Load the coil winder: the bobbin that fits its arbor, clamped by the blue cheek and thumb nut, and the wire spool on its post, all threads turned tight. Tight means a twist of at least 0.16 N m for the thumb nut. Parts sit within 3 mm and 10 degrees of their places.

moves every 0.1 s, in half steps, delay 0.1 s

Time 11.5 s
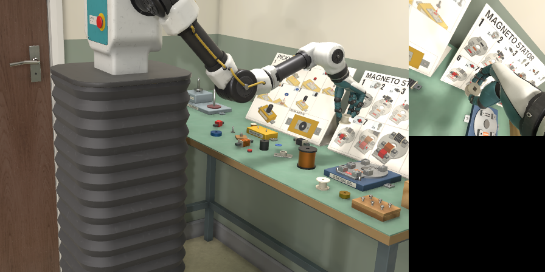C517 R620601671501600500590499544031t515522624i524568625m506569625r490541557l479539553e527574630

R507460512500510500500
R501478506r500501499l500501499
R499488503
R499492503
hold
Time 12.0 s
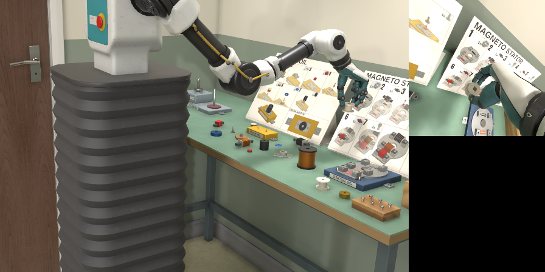C517 R621596673500600500592500539031t515522624i524568626m506569625r490542556l478541551e529571633

hold
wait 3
R496496500500502500500
hold
R496496502
Rt502511498r500501499l500501499
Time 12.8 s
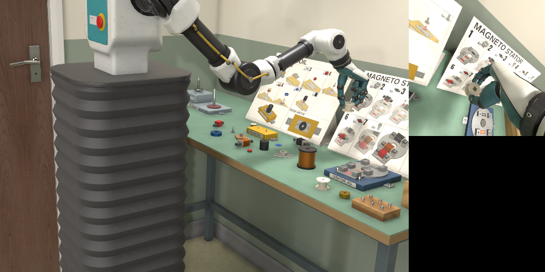C517 R621596673500600500592500539031t515522624i524568626m506569625r490542556l478541551e529571633

hold
B500501501
B499507505
B498519512
B497533520
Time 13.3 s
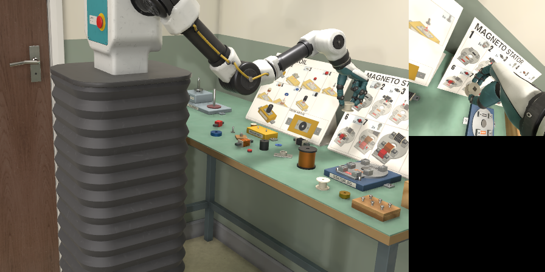C517 R620596675500600500592500540031t516522624i524568626m506569625r490543555l478542550e526571638

B496543527
B494549531
B494552533
B494549532
B495543528
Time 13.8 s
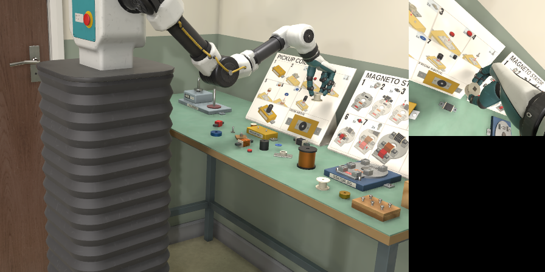C517 R597595715501600500587500550031t516522624i524568626m506569625r490543555l478542550e509571666

R504500491 B496534522
B498522514
B499510507
B500510507
B502522514
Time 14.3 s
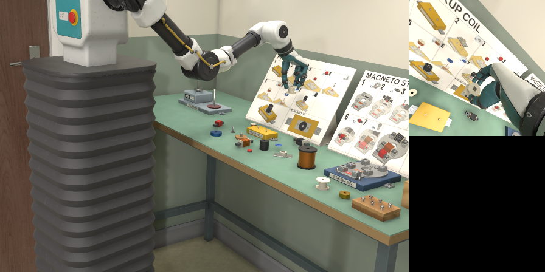C517 R584596733500600500584500555031t516522624i524568626m506569625r490543555l478542550e500571678

B503537523
B503548530
B503555534
B503556534
B503551532
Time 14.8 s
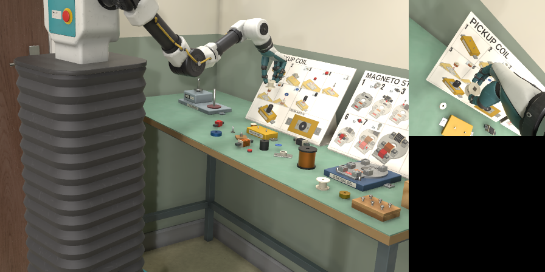C517 R560596767500600500578500563031t516522624i524568626m506569625r490543555l478542550e480571706

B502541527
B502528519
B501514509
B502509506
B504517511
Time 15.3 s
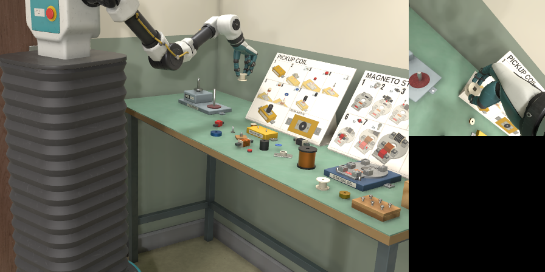C517 R542596788501600500573500568031t516522624i524568626m506569625r490543555l478542550e470571719

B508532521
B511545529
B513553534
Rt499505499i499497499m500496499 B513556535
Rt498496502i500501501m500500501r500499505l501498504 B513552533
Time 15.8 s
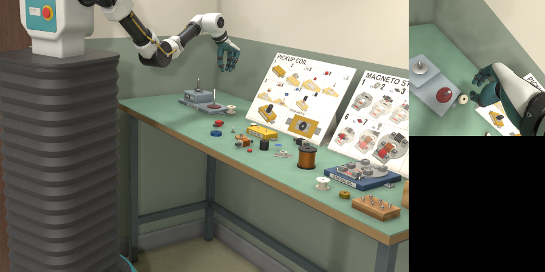C517 R517596820500600500566500575016t517532622i523562624m506565624r490543555l478542550e449571746

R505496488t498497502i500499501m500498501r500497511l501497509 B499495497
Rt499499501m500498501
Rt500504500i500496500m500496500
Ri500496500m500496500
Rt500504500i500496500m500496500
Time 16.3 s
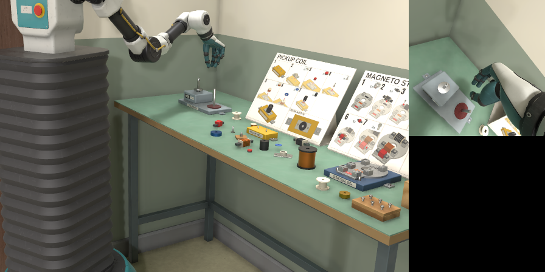C517 R520598822499600500565501576013t515532624i523560625m506561625r490540566l479539559e453572743

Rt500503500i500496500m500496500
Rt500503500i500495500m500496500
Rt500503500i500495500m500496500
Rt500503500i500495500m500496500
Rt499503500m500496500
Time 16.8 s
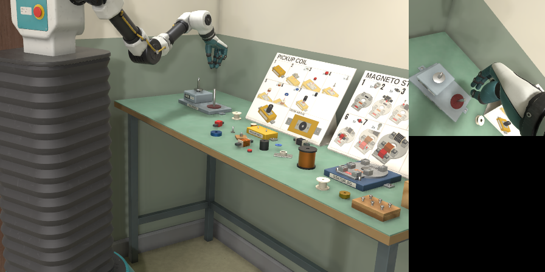C517 R514595822501600500565500576002t516537624i524553625m506555625r490540566l479539559e451571745

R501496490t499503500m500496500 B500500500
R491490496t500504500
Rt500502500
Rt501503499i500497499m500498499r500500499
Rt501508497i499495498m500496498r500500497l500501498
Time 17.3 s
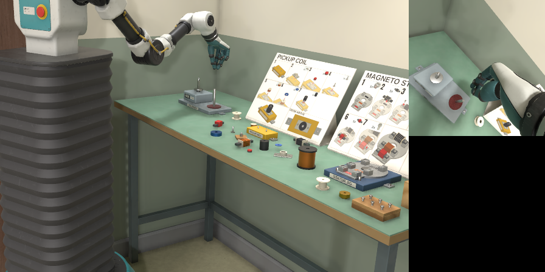C517 R515595821500600500565499576000t515540624i524551626m506551625r490540566l479539559e450571745

R502500499t501509497m499495498r500500498l501500498
R507508484t500502499i500502500m500502500
R515520469500498500500t500485501i503517502m501516501r500500501l501500501
R526534452t500471501i501533502m500527502r500500502l500500502
R536548437500498500500t500471500i501528500m500528500
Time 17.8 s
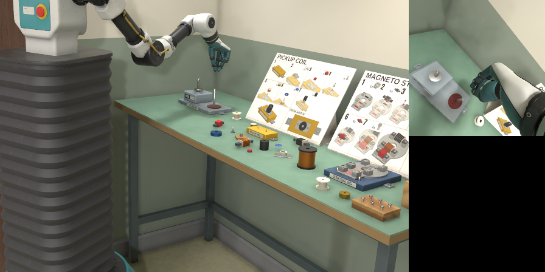C517 R518599817500600500565500576009t515535624i525559626m507559625r490540565l479539558e453574739

R544558426500498500500i498517498m499519499
R550566420500498500500t500493500m500509499
R551568418500496500500
R549566418
R541558430500498500500
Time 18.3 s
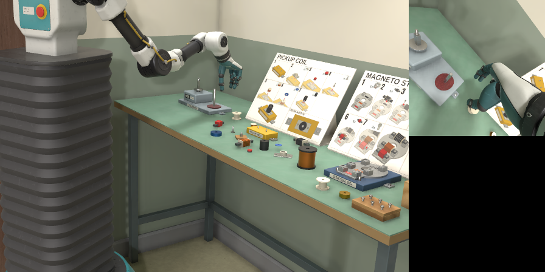C517 R531617796500600500563500578057t515511625i524583625m506583625r490540566l479539560e461580720

R533550443
R521540463
R507530484
R499520494
R496508497
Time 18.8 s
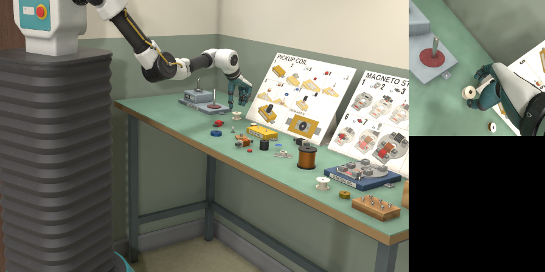C517 R538629786499600500562500578057t515511625i524583625m506583625r490540566l479539560e464580714

R497500499
R497498499
hold
hold
R499504498502498499500t500507500i500495500m500495500
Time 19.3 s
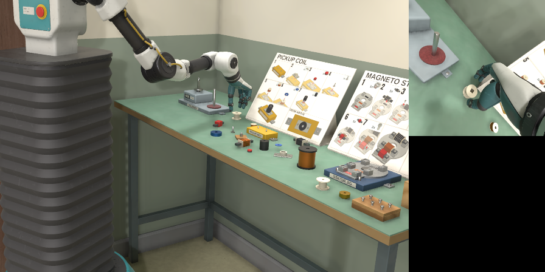C517 R538630786500600500562500578057t515511625i524583625m506583625r490540566l479539560e463580713

R502510495
R502516495i500495500m500495500
R499516498t500504500i500495500m500495500
R497512499t500504500i500495500m500495500
R497506499t500504500i500495500m500495500
